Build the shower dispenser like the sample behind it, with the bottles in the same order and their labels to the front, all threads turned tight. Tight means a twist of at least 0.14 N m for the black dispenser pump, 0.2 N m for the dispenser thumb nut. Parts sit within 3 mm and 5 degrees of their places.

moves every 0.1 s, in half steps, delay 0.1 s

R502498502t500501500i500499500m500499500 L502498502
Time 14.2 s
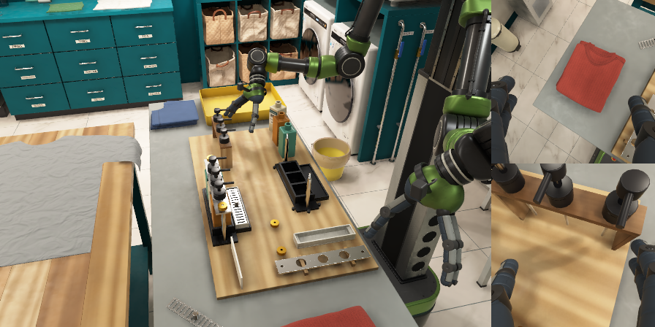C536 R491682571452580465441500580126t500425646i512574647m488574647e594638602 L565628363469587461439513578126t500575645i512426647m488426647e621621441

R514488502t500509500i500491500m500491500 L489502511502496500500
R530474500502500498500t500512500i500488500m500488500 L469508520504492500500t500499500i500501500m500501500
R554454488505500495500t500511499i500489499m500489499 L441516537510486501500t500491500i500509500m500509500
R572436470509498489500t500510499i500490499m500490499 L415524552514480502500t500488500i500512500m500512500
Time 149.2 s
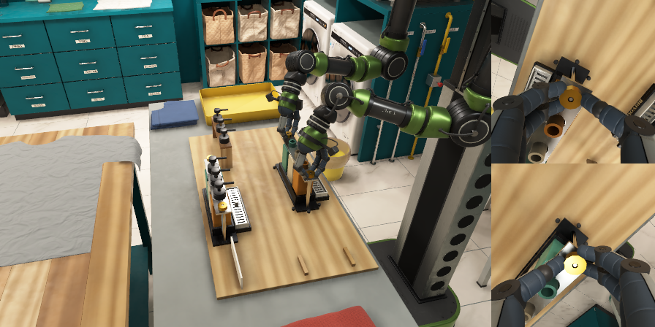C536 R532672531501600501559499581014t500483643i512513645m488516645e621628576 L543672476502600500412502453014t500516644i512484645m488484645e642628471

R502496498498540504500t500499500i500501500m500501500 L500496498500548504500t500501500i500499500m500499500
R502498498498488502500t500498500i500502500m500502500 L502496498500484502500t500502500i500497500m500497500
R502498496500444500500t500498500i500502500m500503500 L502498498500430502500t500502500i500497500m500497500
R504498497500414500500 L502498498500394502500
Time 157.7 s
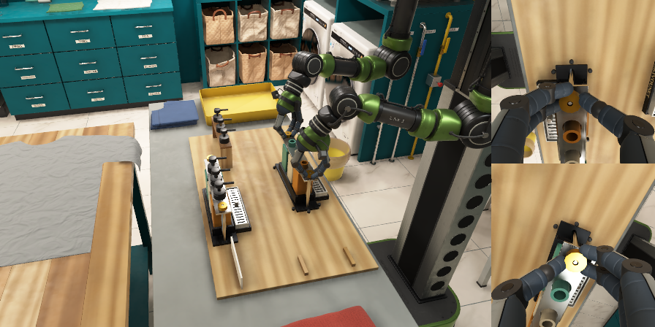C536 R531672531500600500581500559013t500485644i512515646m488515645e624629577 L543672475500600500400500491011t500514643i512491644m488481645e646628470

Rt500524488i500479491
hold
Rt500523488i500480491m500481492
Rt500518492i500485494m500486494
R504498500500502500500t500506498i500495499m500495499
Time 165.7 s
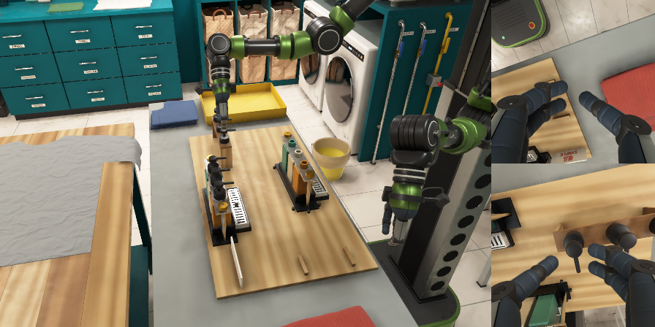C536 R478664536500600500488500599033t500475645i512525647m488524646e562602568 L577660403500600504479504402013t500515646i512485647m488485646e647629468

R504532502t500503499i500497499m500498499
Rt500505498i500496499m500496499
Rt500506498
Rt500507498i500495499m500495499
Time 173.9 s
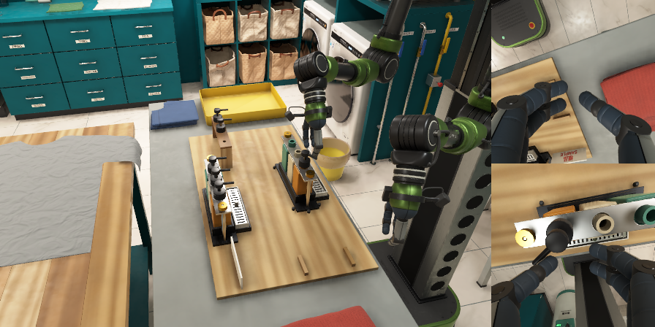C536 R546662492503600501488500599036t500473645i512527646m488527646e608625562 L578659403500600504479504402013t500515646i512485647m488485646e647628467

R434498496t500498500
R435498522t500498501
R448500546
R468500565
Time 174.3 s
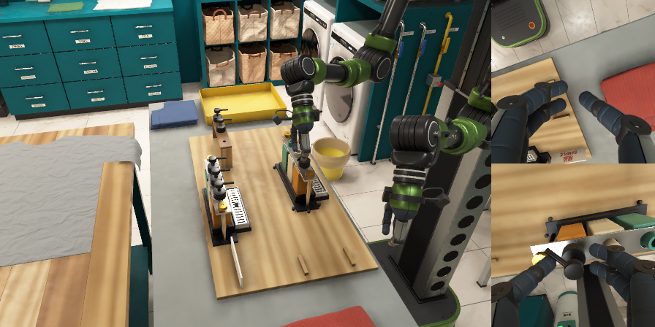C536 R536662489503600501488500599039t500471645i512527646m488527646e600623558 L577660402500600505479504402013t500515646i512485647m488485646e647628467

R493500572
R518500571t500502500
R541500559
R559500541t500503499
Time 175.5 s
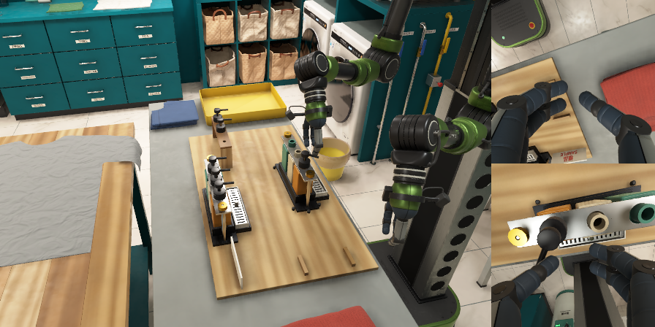C536 R546662493503600501488500599035t500475645i512527646m488527646e607625562 L578659403500600504479504402013t500515646i512485647m488485646e647628467

R438500478
R433500504t500497501
R440500531
R453500553
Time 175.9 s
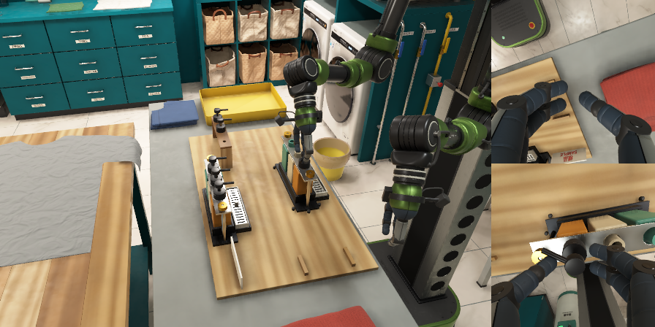C536 R538663488503600501488500599038t500472645i512527646m488527646e601623558 L577660402500600504479504402013t500515646i512485647m488485646e647628467

R476500566
R499498572
R524500567
R548500556t500502499
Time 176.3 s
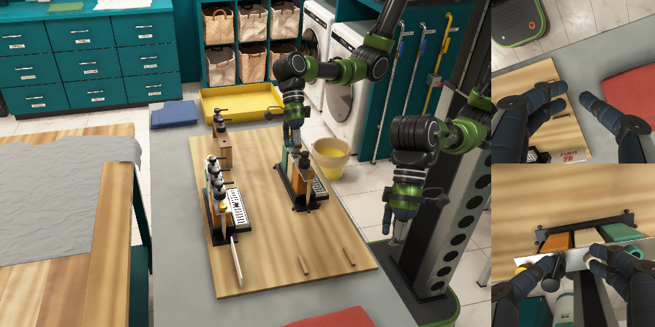C536 R532663497503600500488500599040t500469646i512527646m488527646e600623561 L577660403500600505479504402013t500515646i512485647m488485646e647628468

R564500534t500503499
R571500509
R566500490
R549500480t500501500
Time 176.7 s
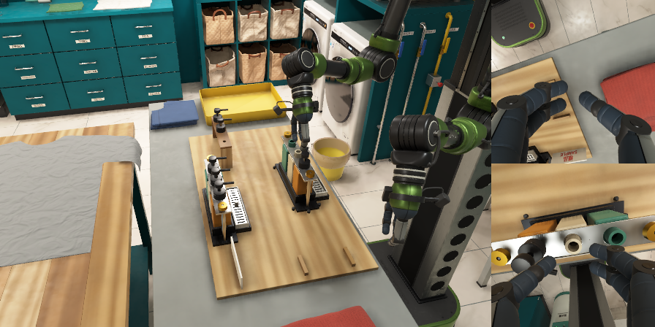C536 R541663504503600500488500599038t500472645i512527646m488527646e609626566 L578659403500600504479504402013t500515646i512485647m488485646e647628468

R531500476
R521500476
R515500480t500497501
Rt500494501
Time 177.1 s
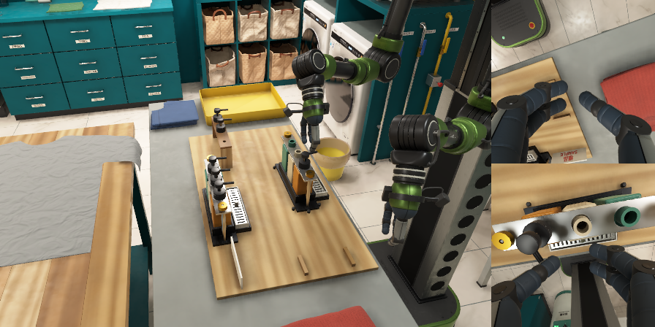C536 R546663500502600500488500599033t500477644i512527646m488527646e612627567 L577659403500600504479504402013t500515646i512485647m488485646e647628467

Rt500492502
Rt500490502
Rt500488502
Rt500487502
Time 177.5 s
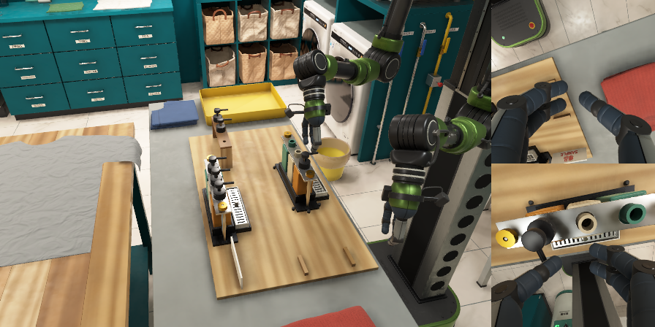C536 R547663499503600500488500599031t500479644i512527646m488527646e612627567 L577659403500600504479504402013t500515646i512485647m488485646e647628468

Rt500486502
Rt500486503
Rt500486503
R504500497
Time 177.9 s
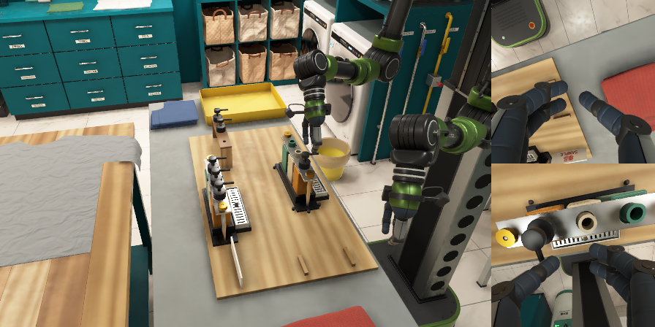C536 R547663499503600500488500599034t500475644i512527646m488527646e612627567 L577659403500600504479504402013t500515646i512485647m488485646e647628468

R503490504t500486502
R500476514t500492502i500498500m500498500
R480464530498500504500t500501500
R454458547493500509500t500512497i500494499m500494499
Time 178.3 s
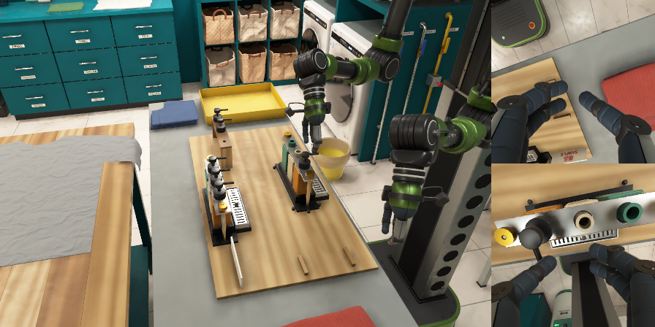C536 R547661500503600500488500599039t500470646i512527646m488526646e612627567 L577659403500600504479504402013t500515646i512485647m488485646e647629467

R426466565488500519500t500520493i500490497m500490497
R406478579483500526500t500499500i500501501m500501501
R397490586482500532500t500493502
R393494588484500536500i500505502
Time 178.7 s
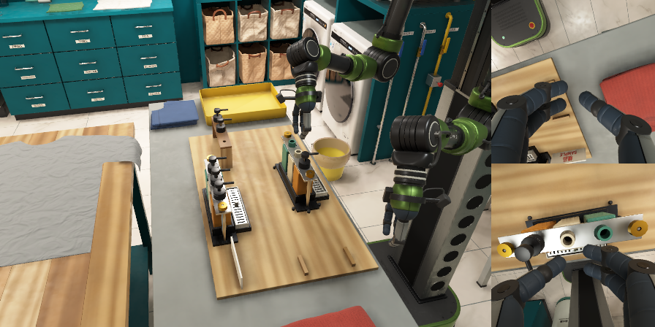C536 R537656508495600495488505599020t500483642i512520645m488520645e611627569 L578660402500600505479505402013t500515646i512485647m488485646e647629467

R393496588488500535500
R391496585492502529500m500501500
R389496583500502520500
R389498583505502511500
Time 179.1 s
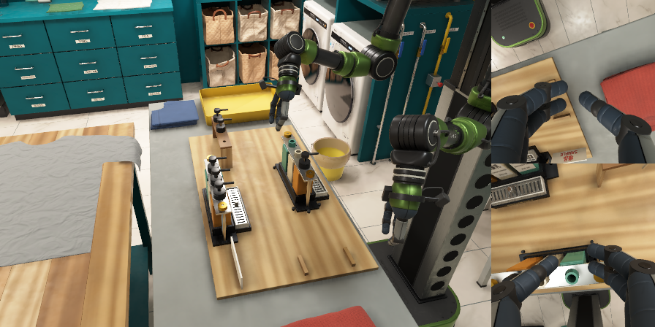C536 R519655522477596487486511598033t500474645i512524647m488525647e609627572 L578659403500600504479504402013t500515646i512485647m488485646e647628467

R387496583510502499500
R387496583514502488500
R385496583515500478500
R385496583516500470500
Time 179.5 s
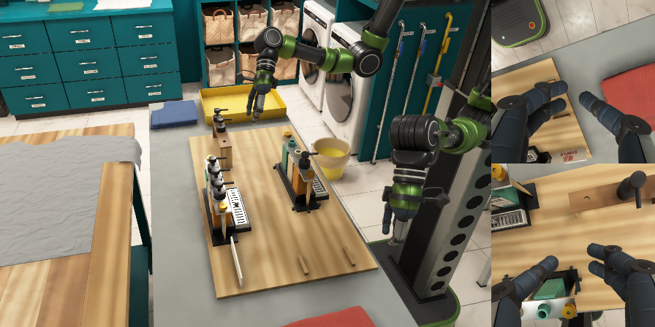C536 R499655537477597491487506599034t500474645i512524647m488525647e590621573 L577659403500600504479504402013t500515646i512485647m488485646e647628467

R389494581514500467500
R394492578510500469500
R413492566507500475500
R435492553504500482500
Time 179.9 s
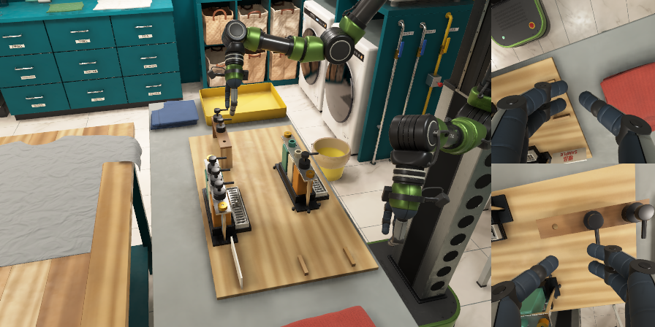C536 R483655549492600498488501599034t500474645i512524647m488525647e571610574 L577659403500600504479504402013t500515646i512485647m488485646e647629468

R462494534
R482496518
hold
hold
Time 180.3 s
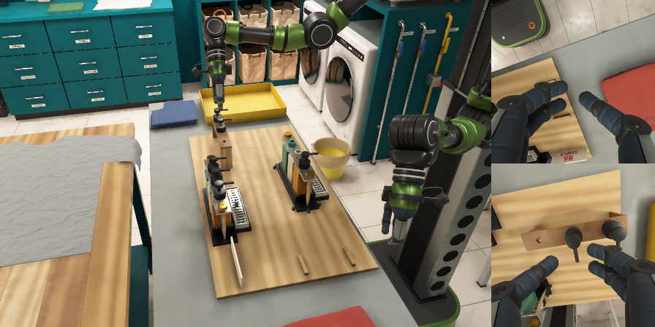C536 R474655555500600499488501599034t500474645i512524647m488525647e559600576 L577659403500600504479504402013t500515646i512485647m488485646e647629468

hold
hold
hold
hold
R502498498
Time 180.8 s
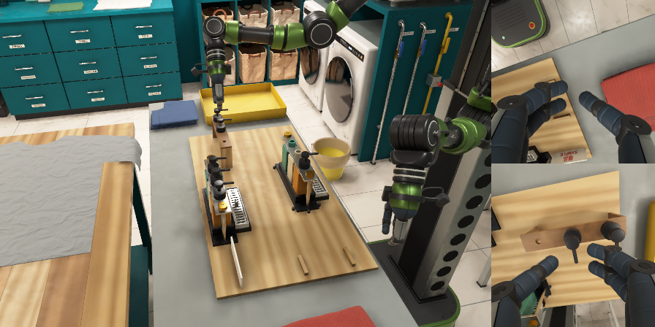C536 R474655556500600500488500599034t500474645i512524647m488525647e559600576 L577659403500600504479504402013t500515646i512485647m488485646e647629468

hold
hold
hold
R504522498
R504548498
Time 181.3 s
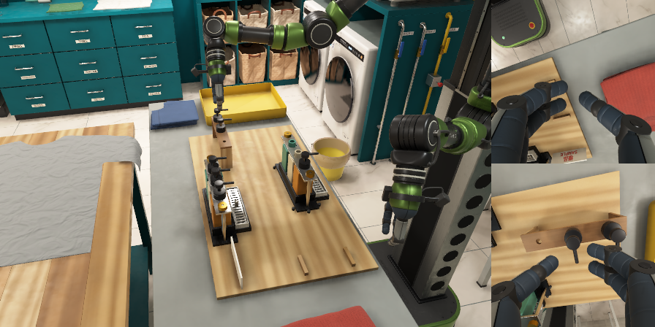C536 R474655555500600500488500599034t500474645i512524647m488525647e559600576 L578659403500600504479504402013t500515646i512485647m488485646e647629468

R504568498502500500500
R504574498t500504500i500495500m500495500
R504564500t500512500i500489500m500488500
R504552500t500502500i500498500m500498500
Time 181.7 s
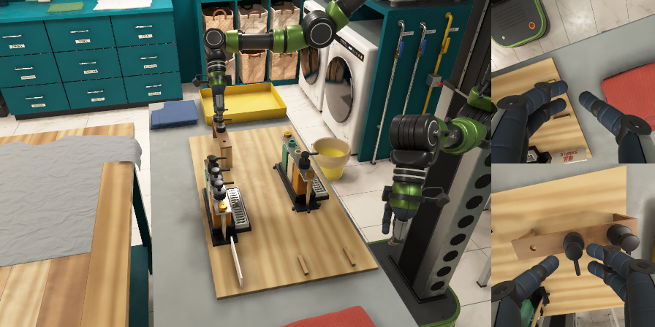C536 R474665555500600500488500599029t500476645i512522647m488523647e558599575 L577659403500600504479504402013t500515646i512485647m488485646e647629468

R504532500t500505499i500495499m500496499
Rt500505500i500495500m500495500
Rt500504499i500496499m500496499
Rt500505498i500495498m500495498
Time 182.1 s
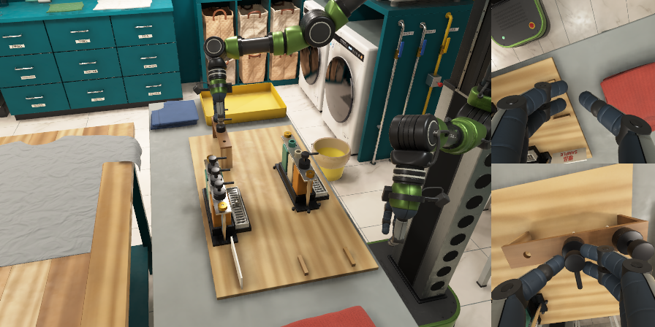C536 R474670555500600500488500599017t500483645i512516647m488517647e557598575 L577659403500600504479504402013t500515646i512485647m488485646e647629468

Rt500507497i500494497m500494497
Ri500495498
R502496500
R502478500t500507498i500495499
R502454500
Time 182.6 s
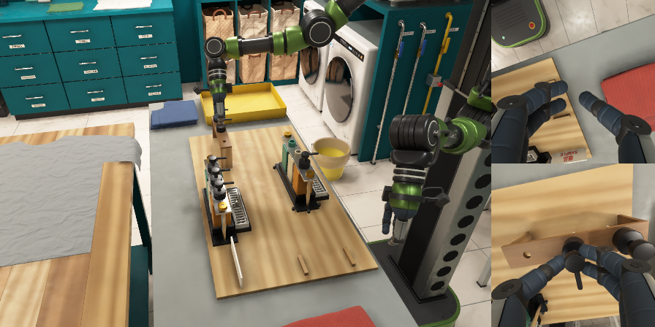C536 R474671555500600500488500599015t500483645i512515646m488516646e557598575 L577659403500600504479504402013t500515646i512485647m488485646e647629468

R504424500
R506404501
R515398494
R528402481
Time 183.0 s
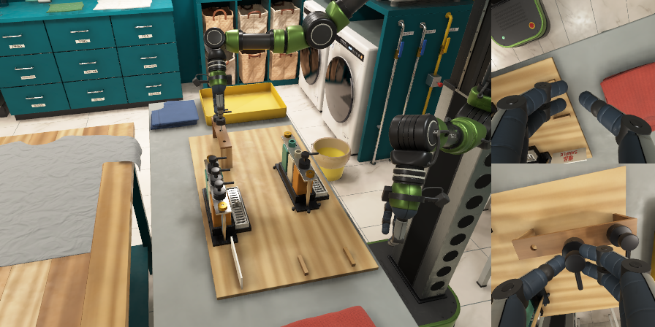C536 R474661555500600500488500599015t500484645i512516647m488516646e559600575 L577659403500600504479504402013t500515646i512485647m488485646e647629468

R555424458500500498500
R580446439
R598464423
R607470418
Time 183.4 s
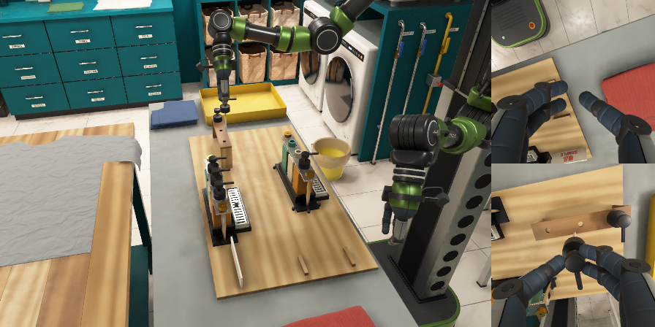C536 R481648550500600500488500599015t500484645i512515646m488516646e564605573 L577659403500600504479504402013t500515646i512485647m488485646e647629468

R609472415
R611474415
R609474417
R609474417
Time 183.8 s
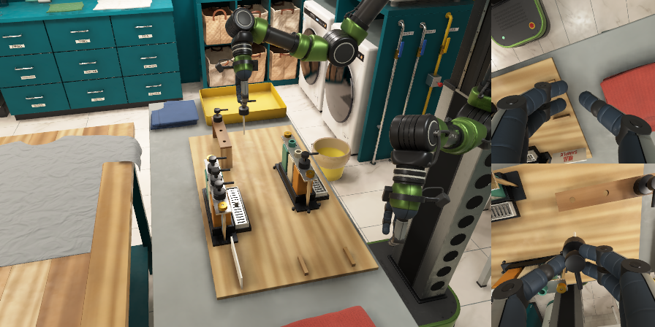C536 R500643534500600501488499599015t500484645i512515646m488516646e580615567 L578659403500600504479504402013t500515646i512485647m488485646e647629468

R609474417
R609474417
R609474417
R609474417
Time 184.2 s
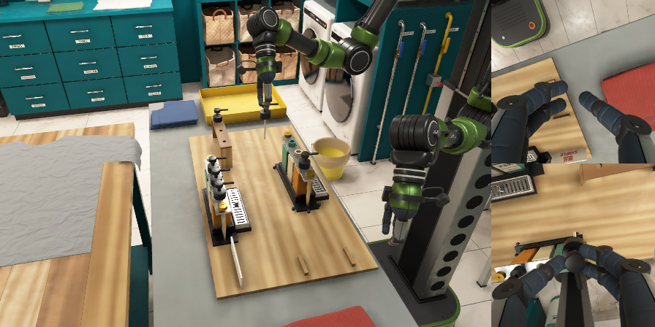C536 R517639520500600501488499599015t500484645i512515647m488516646e590620564 L577659403500600504479504402013t500515646i512485647m488485646e647628468

R606474420
R598478425
R577488443
R555500462
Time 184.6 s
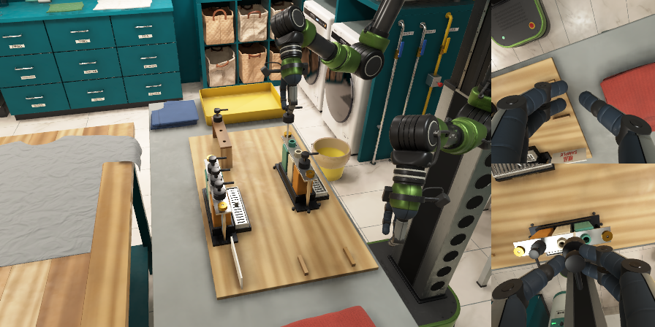C536 R531636509500600501488499599015t500484645i512515647m488516646e596622561 L578659403500600504479504402013t500515646i512485647m488485646e647628468

R531506480
hold
R506502499
hold
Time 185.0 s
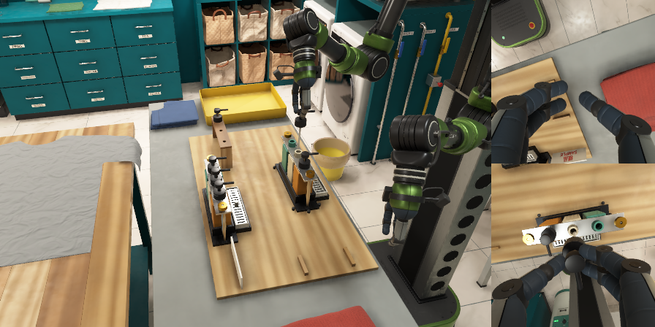C536 R538636503500600501488500599015t500484645i512515647m488516646e599623561 L578660403500600504479504402013t500515646i512485647m488485646e647628467

hold
hold
Ri500494498m500494499
hold
R502498504
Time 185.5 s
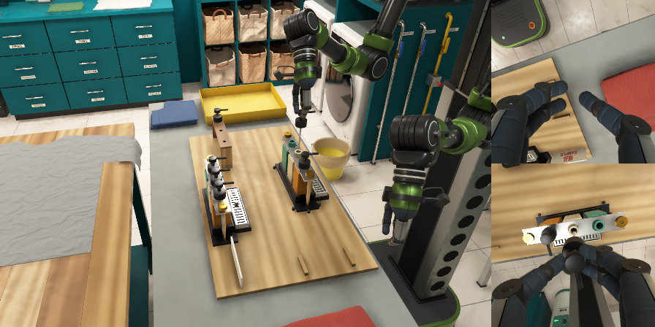C536 R538636503500600500488500599015t500484645i512515646m488516646e599623561 L578659403500600504479504402013t500515646i512485647m488485646e647628468

hold
hold
hold
R502502502500500498500
R502510500501500494500
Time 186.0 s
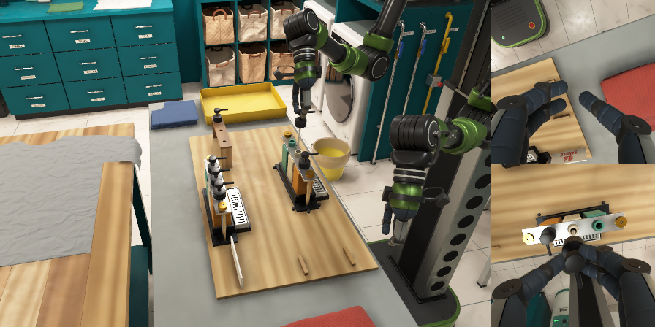C536 R538636503500600500488500599015t500484645i512515646m488516647e599623561 L578660403500600504479504402013t500515646i512485647m488485646e647628468

R502528500
R502548502
R502576502
R502596502
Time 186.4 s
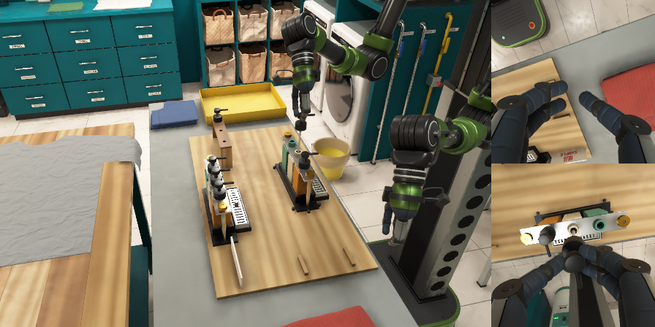C536 R538640503503600501488500599015t500484645i512515646m488516647e600623561 L578660403500600504479504402013t500515646i512485647m488485646e647628468

R502598502
R504586502
R502564502
R504544502
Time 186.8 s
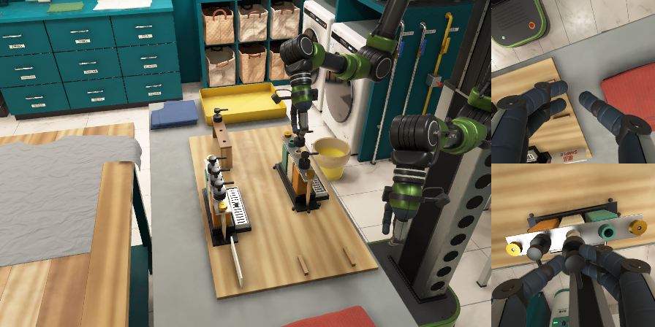C536 R538655503503600501488499599015t500484645i512515646m488516647e604625564 L578659403500600504479504402013t500515646i512485647m488485646e647629468

R502530502
R502522502
R502514502
hold
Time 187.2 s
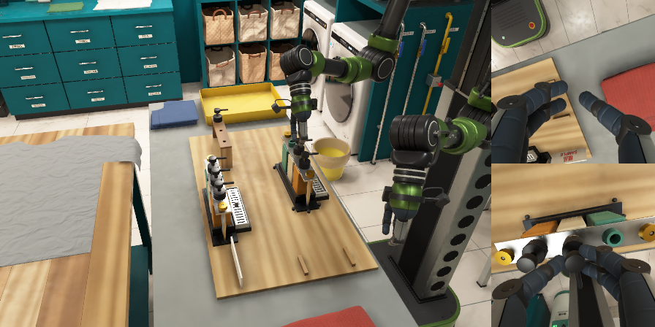C536 R538661503503600501488500599015t500484645i512515646m488516647e606625565 L578660403500600504479504402013t500515646i512485647m488485646e647628467

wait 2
Rt500503499i500497499m500497499
Rt500501500i500499500m500499500
Rt500498500i500502500m500502500
Rt500497500i500503500m500503500
Rt500496500i500504500m500504500
Rt500492500i500509500m500508500
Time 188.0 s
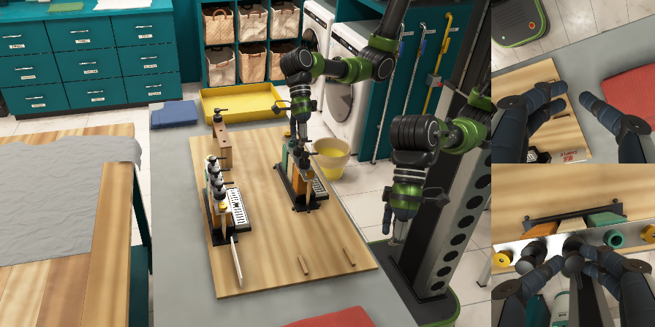C536 R538662503503600501488500599019t500481645i512517647m488518647e606625565 L578660403500600504479504402013t500515646i512485647m488485646e647629467

Rt500492500i500509500m500508500
hold
hold
hold
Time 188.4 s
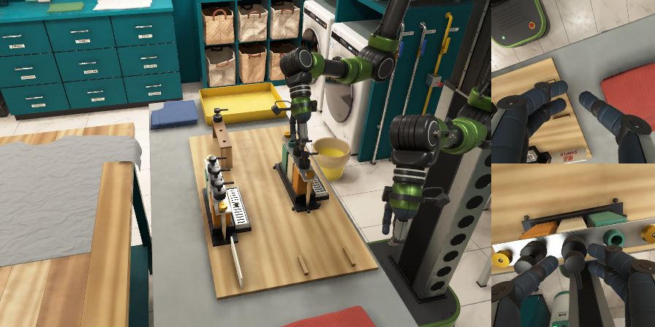C536 R538662503503600501488500599036t500473645i512526647m488526647e606625565 L578659403500600504479504402013t500515646i512485647m488485646e647629467

R490498503
R469494508
R453494521
R449494536
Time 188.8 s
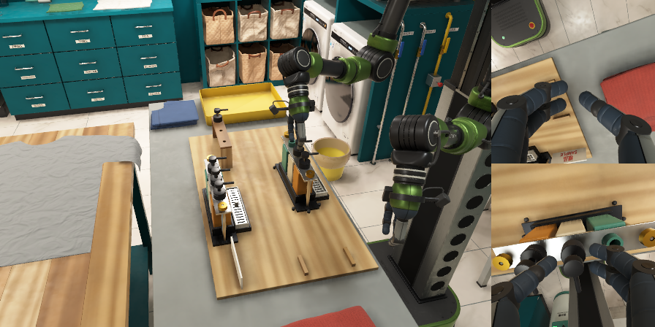C536 R535662504503600501488500599038t500472645i512527647m488527647e605625565 L578659403500600504479504402013t500515646i512485647m488485646e647628467

R461498554
R484498567
R510498568
R537498563
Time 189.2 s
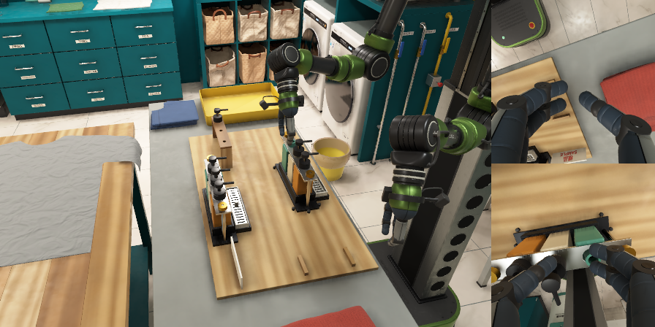C536 R530661513503600500488500599038t500472645i512527647m488527647e603625567 L577660403500600504479504402013t500515646i512485647m488485646e647629468

R555498545502500500500
R568498522
R569498496
R564500473
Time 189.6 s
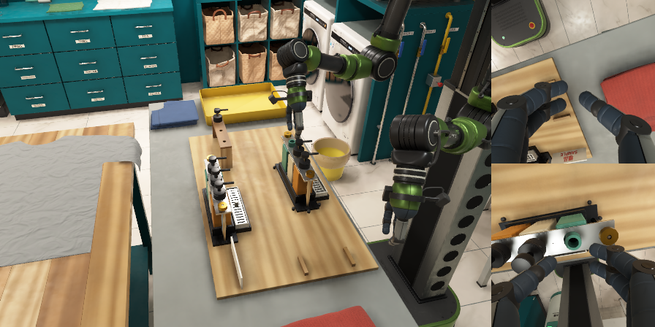C536 R538661518503600501488499599038t500472645i512527647m488527647e609627570 L578659403500600504479504402013t500515646i512485647m488485646e647628468

R548500451
R528500437
R502500434
R477500437
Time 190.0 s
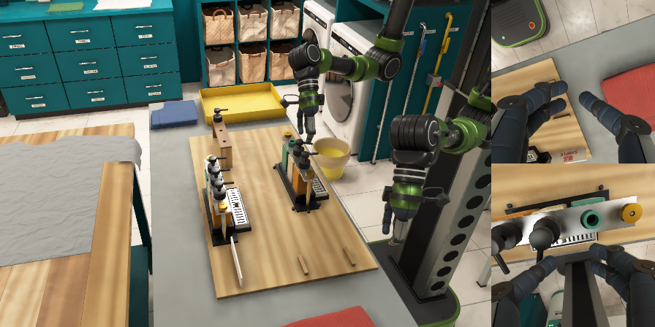C536 R545661511503600502488499599037t500473645i512527647m488527647e614627570 L578659403500600504479504402013t500515646i512485647m488485646e647628467

R456500450t500498501
R439500470
R434500496t500498501
R435500522
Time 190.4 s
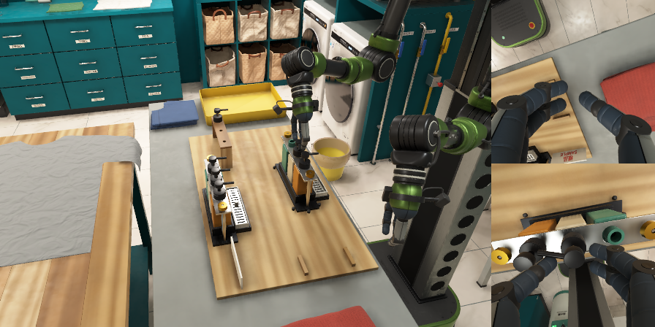C536 R538662503503600502488499599038t500472646i512527647m488527647e606625565 L578660403500600504479504402013t500515646i512485647m488485646e647628467

R448498544
R468498563
R493500572
R520500571
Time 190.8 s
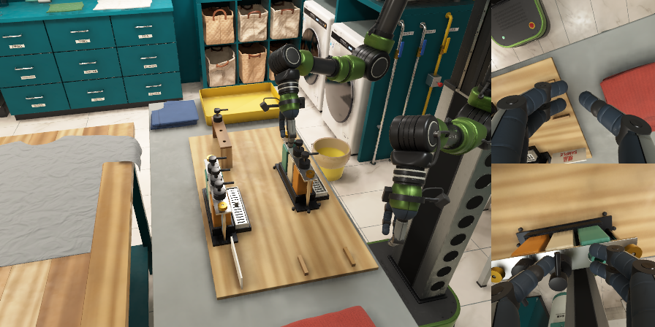C536 R530662510503600501488499599040t500470646i512527647m488527647e601624564 L577660403500600505479504402013t500515646i512485647m488485646e647628467

R541500559
R559500541t500502499
R569500516t500503499
R572500491
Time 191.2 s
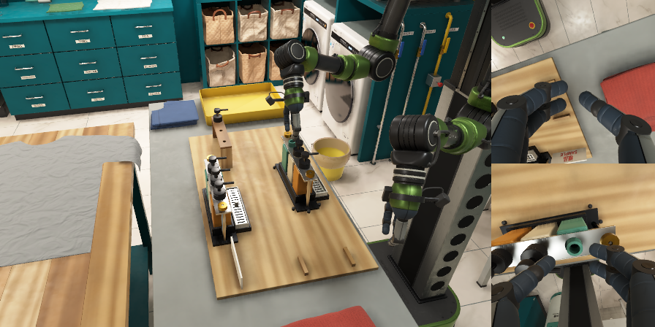C536 R537662518503600501488499599038t500471645i512527647m488527647e610627570 L578659403500600504479504402013t500515646i512485647m488485646e647629468

R561500465
R545500445
R520502436
R494502433
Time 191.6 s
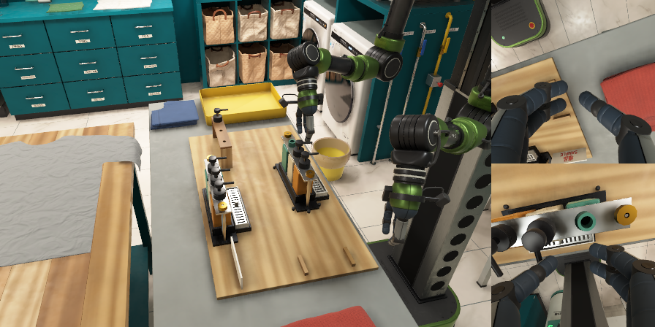C536 R545662513503600502488499599036t500474645i512527647m488527647e614627571 L578659403500600504479504402013t500515646i512485647m488485646e647628467

R469500440t500498501
R449500454
R438498478t500497501
R433500504
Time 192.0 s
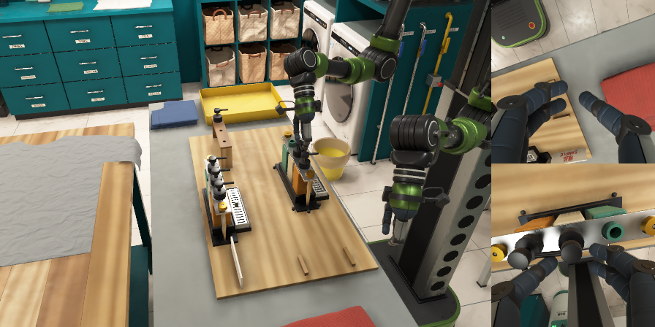C536 R538662503503600502488499599037t500472646i512527647m488527647e606625565 L577660403500600504479504402013t500515646i512485647m488485646e647628467

R440500531
R454500551
R474498565
R499498572
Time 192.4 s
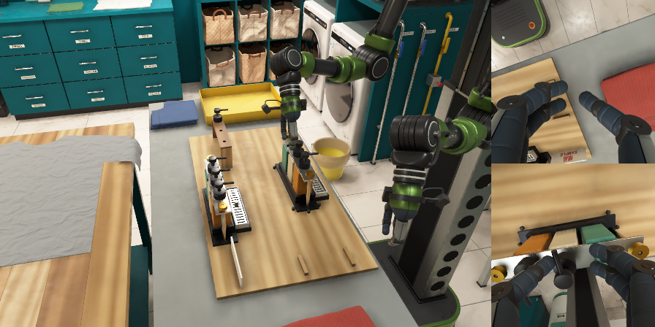C536 R530663508503600501488499599040t500470646i512527647m488527647e602624564 L577660402500600505479504402013t500515646i512485647m488485646e647628467

R526500568t500502499
R548500554
R562500534t500503499
R571500509
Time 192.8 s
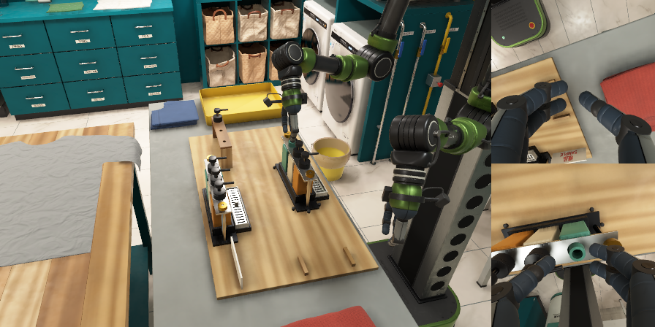C536 R534663518503600501488499599039t500471645i512527647m488527647e606626568 L577659403500600504479504402013t500515646i512485647m488485646e647629468

R566500490
R549500480t500501500
R531500476
R521500476
